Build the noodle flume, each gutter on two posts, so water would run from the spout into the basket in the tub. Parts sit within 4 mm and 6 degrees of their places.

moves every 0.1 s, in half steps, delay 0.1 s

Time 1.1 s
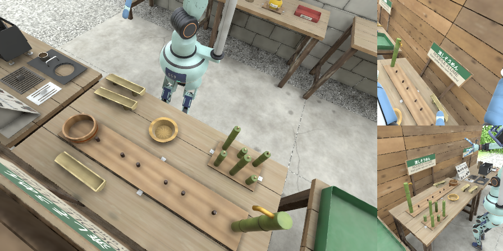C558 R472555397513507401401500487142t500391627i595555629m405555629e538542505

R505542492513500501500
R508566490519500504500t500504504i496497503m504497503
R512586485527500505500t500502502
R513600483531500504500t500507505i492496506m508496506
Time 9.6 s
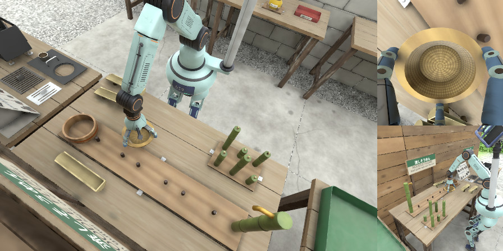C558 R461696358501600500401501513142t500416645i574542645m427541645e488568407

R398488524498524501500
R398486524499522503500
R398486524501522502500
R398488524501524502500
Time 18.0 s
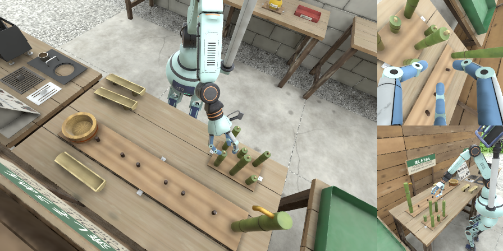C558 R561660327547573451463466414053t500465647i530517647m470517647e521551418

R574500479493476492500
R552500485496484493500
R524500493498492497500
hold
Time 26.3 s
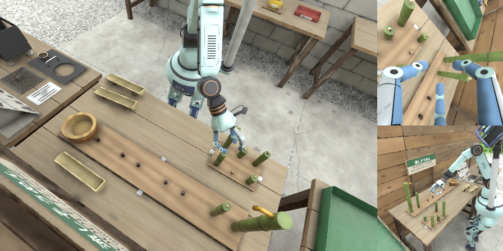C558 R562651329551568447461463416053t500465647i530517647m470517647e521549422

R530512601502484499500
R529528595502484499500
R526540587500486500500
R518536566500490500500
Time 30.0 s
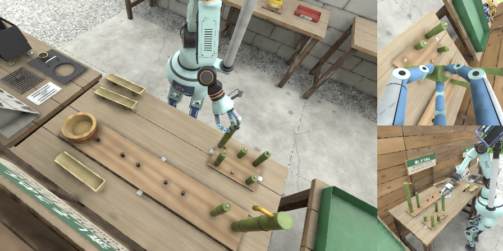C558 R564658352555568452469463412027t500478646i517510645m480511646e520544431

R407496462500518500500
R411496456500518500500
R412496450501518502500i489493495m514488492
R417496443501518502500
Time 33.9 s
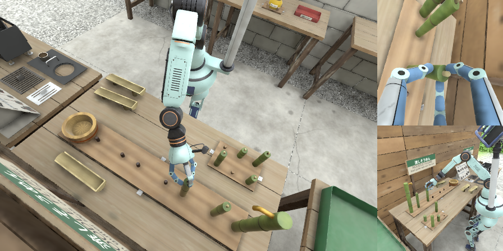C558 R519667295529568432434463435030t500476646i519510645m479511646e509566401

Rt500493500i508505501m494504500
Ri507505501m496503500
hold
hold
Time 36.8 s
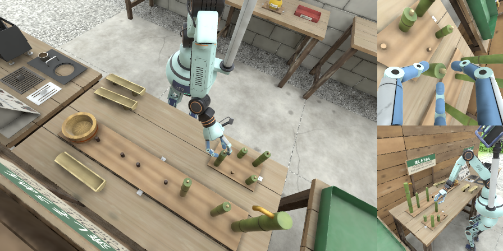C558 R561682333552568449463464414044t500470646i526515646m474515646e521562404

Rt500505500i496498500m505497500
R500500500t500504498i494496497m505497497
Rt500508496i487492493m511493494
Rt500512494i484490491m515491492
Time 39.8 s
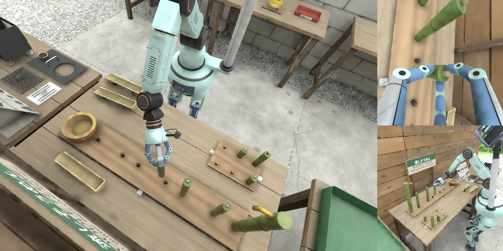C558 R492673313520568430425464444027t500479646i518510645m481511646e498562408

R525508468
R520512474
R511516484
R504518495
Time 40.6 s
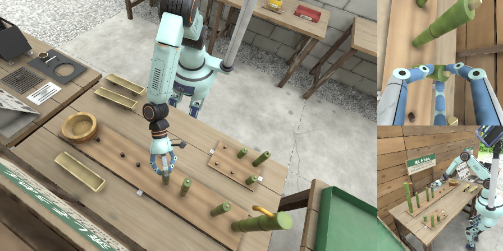C558 R498679306520568430425464444027t500479646i518510645m481511645e500568402

R502520503
hold
hold
hold
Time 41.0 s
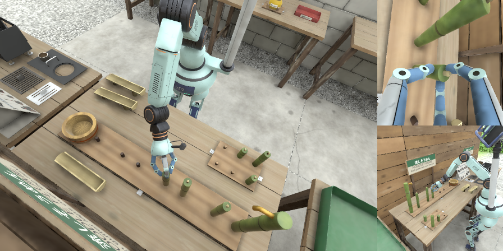C558 R498683306520568429425464444027t500479646i518510645m481511645e499571400

Rt500508496i490495496m510492495
Rt500503499i497498499m503497499
Rt500499500i501500500m499501500
Rt500497500i502502500m497502500
Rt500495500i504502500m496502500
Rt500492500i506504500m493503500
Ri507504501m495502501
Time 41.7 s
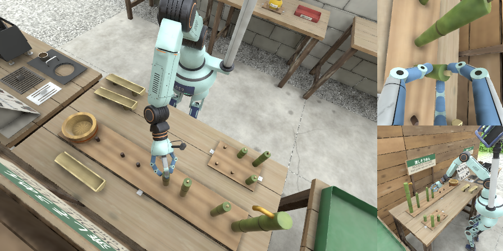C558 R498684307520568430425464444035t500474646i522512646m478514646e499571400

hold
Rt500499501i502501501
hold
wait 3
R496482516m499500500
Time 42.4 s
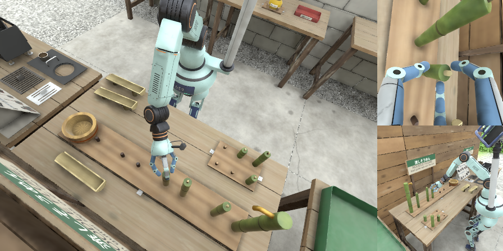C558 R498684307520568430425464444046t500469647i527515647m474515647e499571400

R499466533500498500500t500496500i503502500m496502500
R526462543500492500500
R560470541500486500500
R584484531500482500500
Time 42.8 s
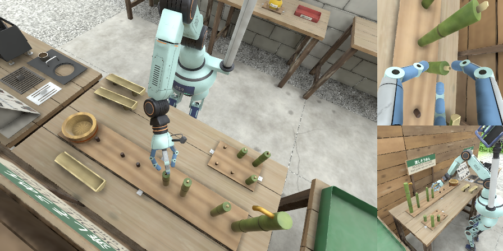C558 R498679311520568430426464443049t500467647i528516647m472516647e500565405

R595496522500480500500
R600502519500478500500
R600502519500480500500
R600502519500480500500
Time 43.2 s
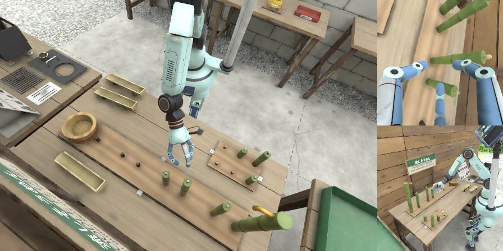C558 R520676319531568434436463433053t500465647i530517647m470517647e507561407

R600502519502478499500
R602502518502478499500
R599502518500480500500
R600502519500480500500
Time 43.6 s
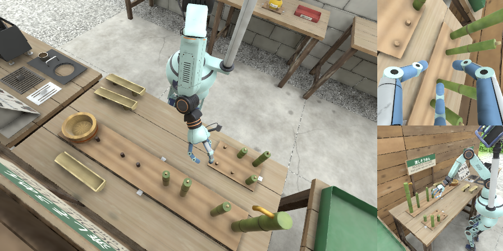C558 R542676323540569439447464423053t500465647i530517647m470517647e515560407

R599502522500478500500
R598500520499478498500
R599500518501480497500
R599502518502480499500
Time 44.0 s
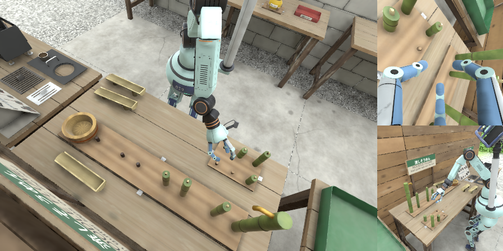C558 R564677328549568446460463416053t500465647i530517647m470517647e523560407

R600502519500478500500
R600502519500480500500
R597500519499480498500
R596500520499480498500
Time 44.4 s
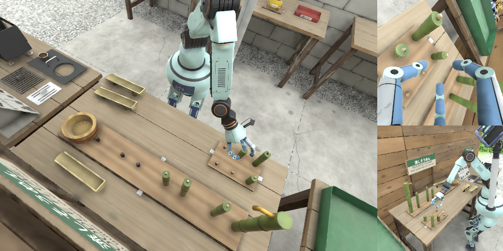C558 R586677332557569454473464411053t500465647i530517647m470517647e532562406

R592502517500480500500
R571502513500484500500
R551500511500490500500
R525500506502494499500
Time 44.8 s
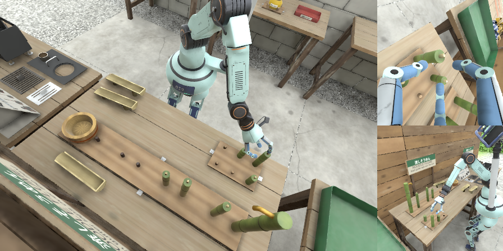C558 R606677336562569462485463408053t500465647i530517647m470517647e540565405

hold
R499498498499500498500
hold
R500500500
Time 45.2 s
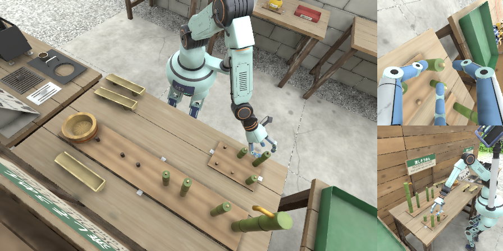C558 R609677337564568464487464408053t500465647i530517647m470517647e542565404

hold
R502504499
R513516495
R525530487t500507500i494497500m505497500
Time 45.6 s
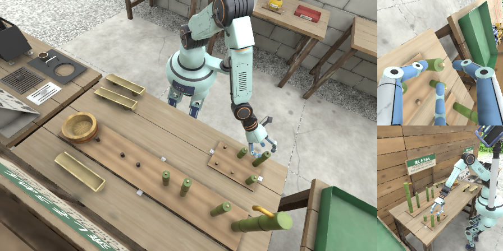C558 R609677337564568464487463408053t500465647i530517647m470517647e542565404

R530536487t500513500i489494500m510494500
R525530487t500513500i489494500m510494500
R513516495t500512500i489493500m511494500
R503506498t500506500i495497500m505497500
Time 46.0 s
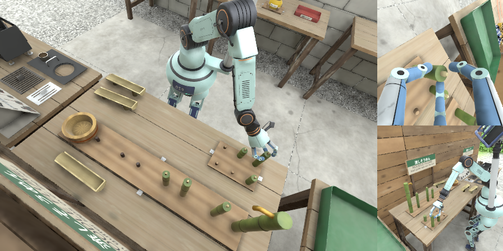C558 R614684334564568464487464408034t500476647i522513647m477513647e546571400

Rt500503498i496497497m503498498
Rt500507496i489493494m509493495
Rt500512493i483490490m515490491
Rt500514494i482490491m517489491
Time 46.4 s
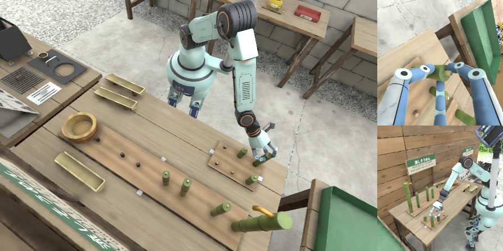C558 R615685334564568464487463408028t500480647i519511647m480512647e547572400

R500500500t500513494i483491491
Rm516490492
Ri484491492
hold
R500496500
R500476500
R497452499
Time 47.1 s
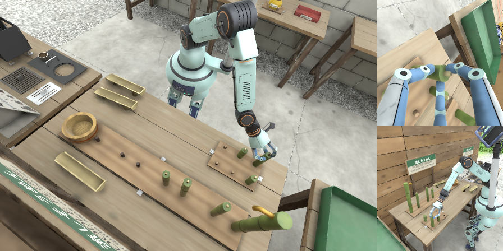C558 R615684334564568464487463408027t500480646i518511646m480512646e547572400

R484432500500504500500
R465424500500508500500
R439432499500512500500
R416450499500518500500
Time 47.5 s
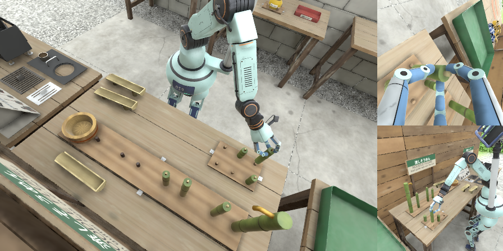C558 R609669334562568461483463409026t500480646i518510646m480511646e542563407

R403468498500522500500
R396482497500522500500
R396492497501522502500
R396496497501522502500
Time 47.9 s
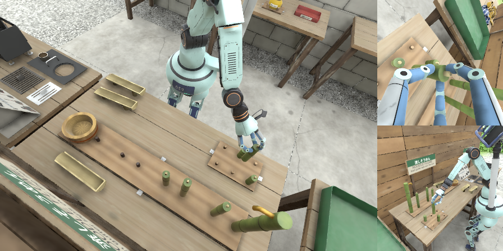C558 R588663333555568452469463412026t500480646i518510646m480511646e532555414

R397498499500524500500
R397500499500524500500
R396500497501522502500
R393500497501522502500i485492492m516489491
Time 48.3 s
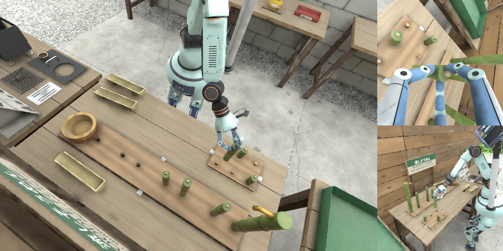C558 R565663332546568443454464419026t500480646i518510646m480511646e524551418

R396500497500524500500
R397500499500524500500
R396498497499524503500
R396500497501524502500
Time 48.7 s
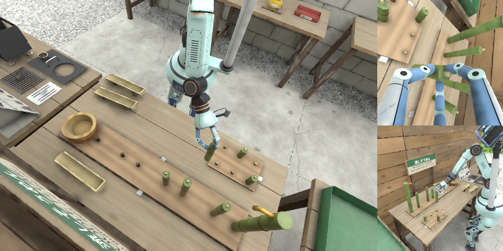C558 R541663332536568436441464428026t500480646i517511646m480511646e517549421

R396502497500524500500
R396502497500522500500
R396504497501522502500
R397506499499524503500
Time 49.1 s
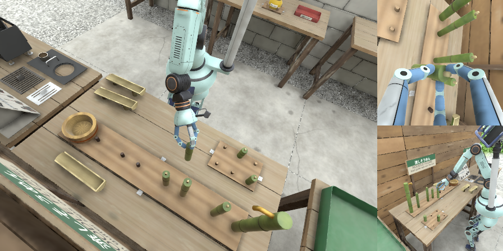C558 R518663331525568431429464439026t500480646i517511646m480511646e511549423

R398508498498524501500
R397510496500524500500
R396514497500524500500
R396516497501524502500
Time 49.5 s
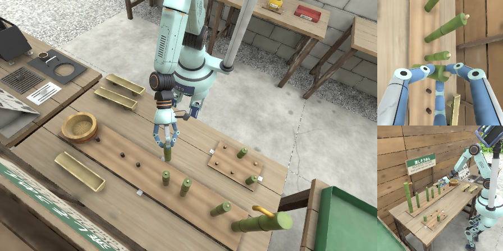C558 R495665330512568428420464452026t500480646i517511646m480511646e505551422

R398518498501522502500
R398518498500522500500
R400522497500522500500
R406520498499522503500
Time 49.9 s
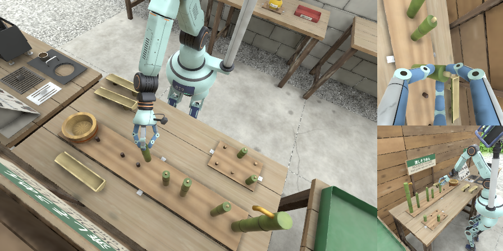C558 R472670329501569427413464466026t500480646i517511646m480511646e497555419

R425514499499518503500i486492493m517490491
R446510500500512500500
R474506499500506500500
hold
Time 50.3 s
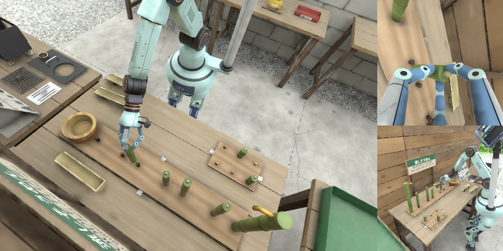C558 R457673329492569428410464476026t500480646i517511646m480511646e490559416

hold
hold
R518502491
R533504485
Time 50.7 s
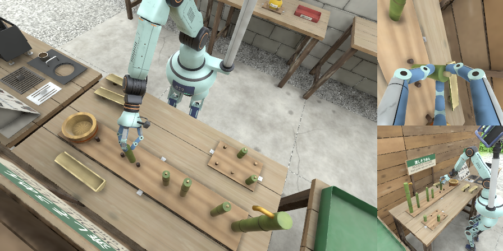C558 R457673329492568428410464476026t500480646i517511646m480511646e490559416

R531508486500502500500
R520510490
R509516495
R503520498
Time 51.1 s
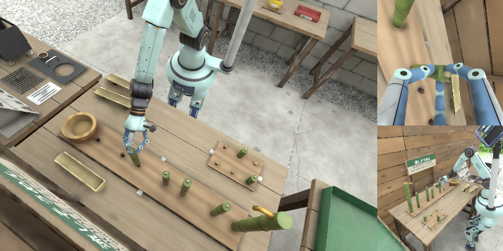C558 R463674326491568428410464477026t500480646i517511646m480511646e493560414

R504524500
R505526501i487491494m518490491
R505530501
R504530502
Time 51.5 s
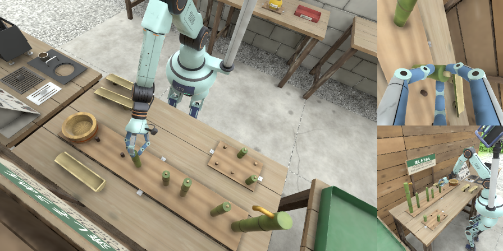C558 R464680326491568428410464477026t500480646i518510646m480511646e492563411

R501518502
hold
Rt499513494i485492493m516489491
hold
Rt499510496i489494495m512491494
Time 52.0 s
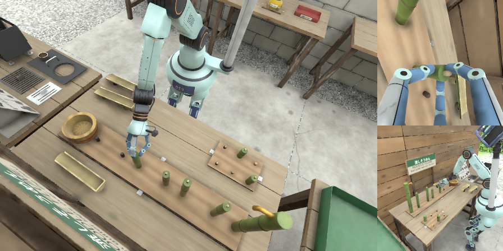C558 R465683326491568427410464477026t500480646i518510646m481512646e491565409

Rt500503499i496498499m504497498
Rt500499500i501500500m499501500
Rt500497500i503501500m497502500
Rt500495500i504502500m496502500
Rt500490500i508505500m492504500
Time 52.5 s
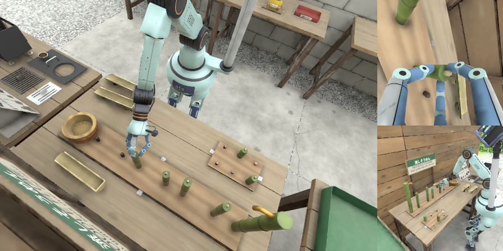C558 R465683326491568428410464477031t500478646i521511647m479513646e491565409

Rt500492500i508505500m495502500
Ri505504500
Ri501501500
Ri499500500
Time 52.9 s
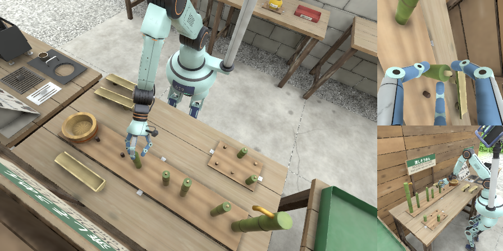C558 R465684326491568428410464477047t500469646i528516647m473516646e491565409

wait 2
R503482517
R512464535500498500500t500496500i503502500m497502500
R541466541500490500500
R570480535502484499500
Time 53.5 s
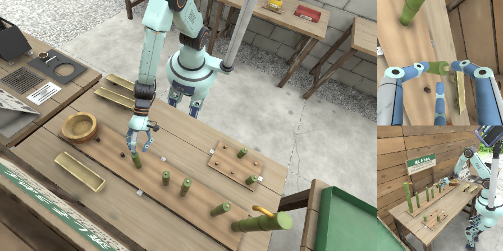C558 R467679331492568427410464476050t500467647i528517647m472516646e492561412

R589496524503480501500
R598508516503476501500
R600514512504474500500
R599514510503474498500
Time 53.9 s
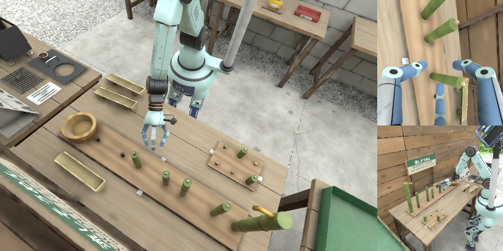C558 R486678336503570428415464461054t500465647i530518647m470517646e498556416

R601514509502474499500
R599514510503476501500
R600516512503476501500
R600516512502474499500
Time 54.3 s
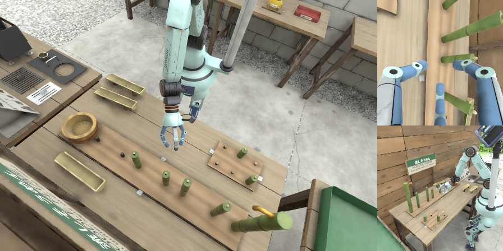C558 R509681339516571432424464445054t500465647i530518647m470517646e505556414

R599514510502474499500
R599512510503474501500
R600514512503474501500
R600514512502474499500
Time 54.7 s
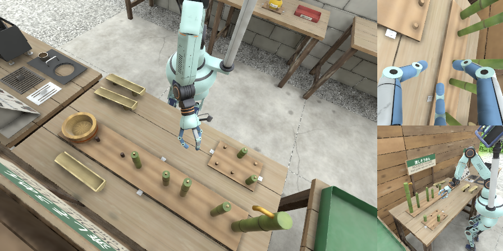C558 R531684342528572437436465431054t500465647i530518647m470517646e512557411

R599514510502476499500
R599514510503476501500
R599512510503474501500
R599512510503474501500
